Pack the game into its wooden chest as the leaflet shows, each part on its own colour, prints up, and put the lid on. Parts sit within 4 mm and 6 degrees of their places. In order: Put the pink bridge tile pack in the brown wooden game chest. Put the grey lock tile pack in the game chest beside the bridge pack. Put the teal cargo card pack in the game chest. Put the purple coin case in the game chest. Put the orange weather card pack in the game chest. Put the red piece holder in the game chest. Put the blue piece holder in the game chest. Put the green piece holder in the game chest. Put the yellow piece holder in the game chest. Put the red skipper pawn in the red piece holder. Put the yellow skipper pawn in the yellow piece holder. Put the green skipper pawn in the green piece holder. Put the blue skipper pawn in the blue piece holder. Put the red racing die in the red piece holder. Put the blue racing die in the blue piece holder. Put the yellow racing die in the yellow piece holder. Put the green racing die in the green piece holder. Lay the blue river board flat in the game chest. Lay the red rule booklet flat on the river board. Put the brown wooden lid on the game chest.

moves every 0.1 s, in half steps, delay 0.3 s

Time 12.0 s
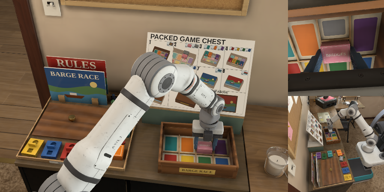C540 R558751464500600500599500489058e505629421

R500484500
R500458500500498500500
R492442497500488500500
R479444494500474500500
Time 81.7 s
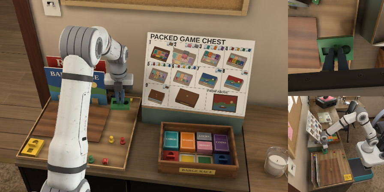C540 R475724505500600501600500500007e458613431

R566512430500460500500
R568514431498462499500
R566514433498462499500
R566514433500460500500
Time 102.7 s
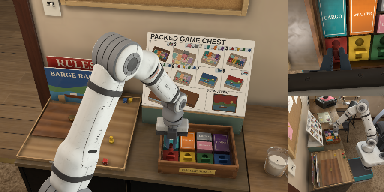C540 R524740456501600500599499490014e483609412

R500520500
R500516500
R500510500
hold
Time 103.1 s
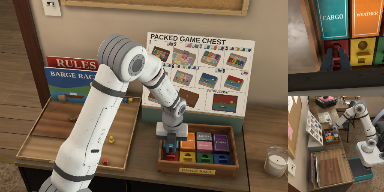C540 R524746456501600500599499490014e485612415

hold
R501504498
R501508498500500500510
R500506500500500500508
hold
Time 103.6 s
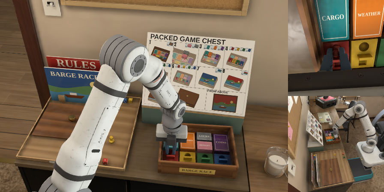C540 R524748456501600500599499490014e486613416

hold
R500496500
R500474500
R497448500
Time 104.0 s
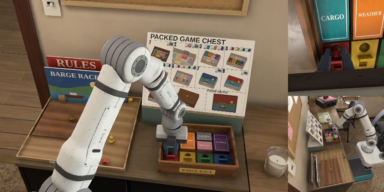C540 R524749456501600500599499490022e487614417

R481428505
R460424512
R435444520
R416470528499500502508
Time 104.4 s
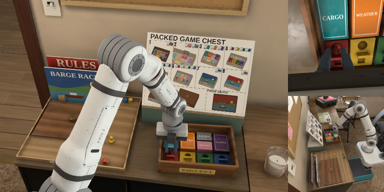C540 R524744456501600500599499490022e484611414

R405492532
R403504532
R404508531
R404508531502502501500
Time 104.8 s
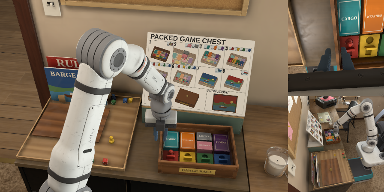C540 R511732460501600500599499490022e473605409

R403508532
R403508532
R405512532
R411516529
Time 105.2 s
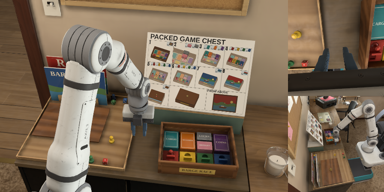C540 R491733467501600500599499489030e464603412

R429522522
R451526517
R475520508
hold
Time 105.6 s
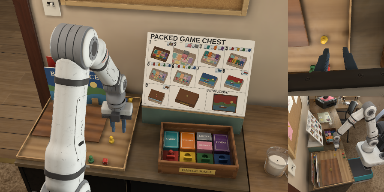C540 R472735474501600500599499489030e457604417

hold
hold
R502516501
R502532501
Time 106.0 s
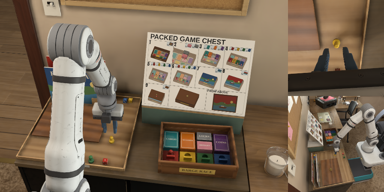C540 R465739476501600500599500489030e454606421

R502544501
R500542500
R501536498
R501526498
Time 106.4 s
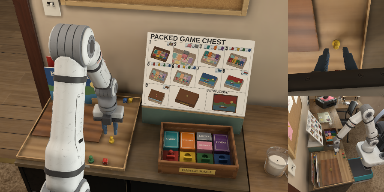C540 R465742476500600500599500489030e455608423

R500514500
hold
hold
R500498500500500500470
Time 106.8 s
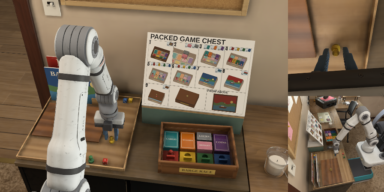C540 R465750476500600500599500489030e456611429

hold
hold
hold
hold
hold
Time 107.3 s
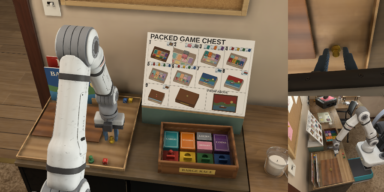C540 R465751476500600500599500489026e456612429

R500496500
R500474500
R501448498
R502420497
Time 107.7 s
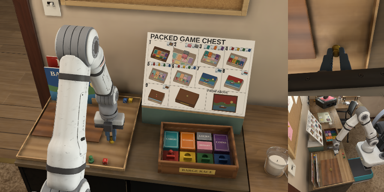C540 R465751476500600500599500489014e456612429

R510404497
R530404491
R555418485
R581452478
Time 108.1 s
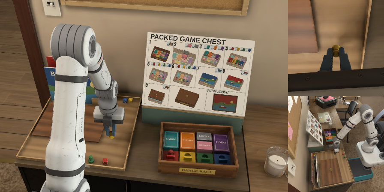C540 R465741476500600500599500489014e455607422

R598486473497498500500
R605510471
R605518471
R605522471
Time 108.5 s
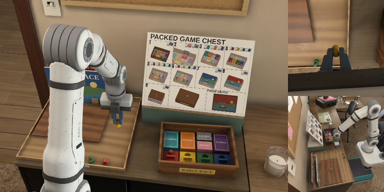C540 R476724473500600501599500489014e456601409

R605522471
R606524472
R605522471
R605522471
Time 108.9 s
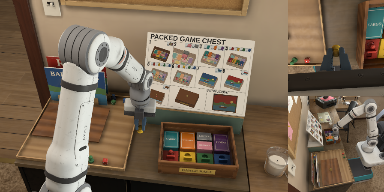C540 R498727467499600500599501490014e466602409

R605522471
R601526473
R591530475
R568532482
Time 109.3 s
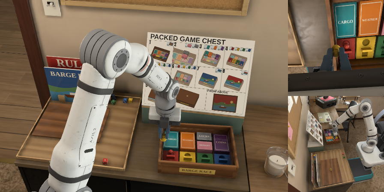C540 R519731460499600500599501490014e477606410

R542530490
R517518495
hold
R500500500501500498500
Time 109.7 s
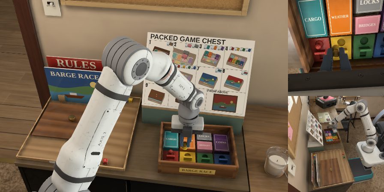C540 R538737455499600499599501490014e489612411

hold
hold
R499514502
R500528503
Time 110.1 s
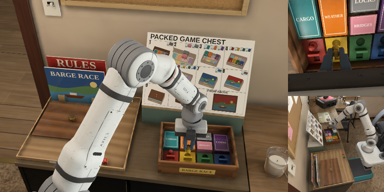C540 R540740454500600500599500490014e491613412

R500532503
R500526500
R498520499
R500516500
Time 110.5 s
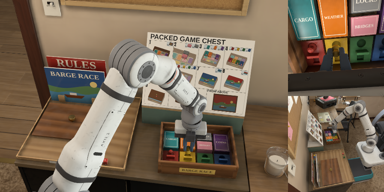C540 R540743454500600500599500490014e492615413

R502510501
hold
hold
hold
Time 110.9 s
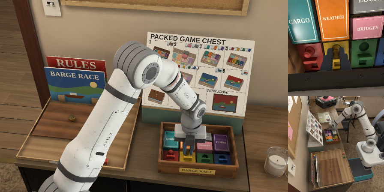C540 R540747454500600500599500490014e494617415

R498504499
R498508499500500500510
R500506500500500500509
hold
hold
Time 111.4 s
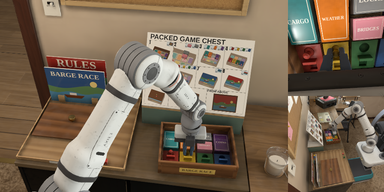C540 R540748454500600500599500490014e495618415

R500494500
R500472500
R493446499
R464438497497500500500
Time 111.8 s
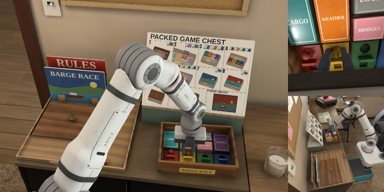C540 R540749454500600500599500490023e495618416

R433444498494500501500
R409464499492500501500
R397484497492500501508
R393496497493500502500
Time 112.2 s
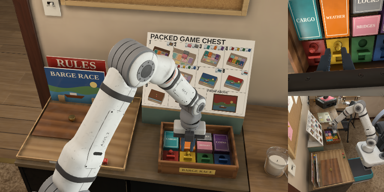C540 R537740454500600499599500490023e490613412

R393498497494500501500
R393500497494500501500
R390500497493500502500
R392500498493500502500
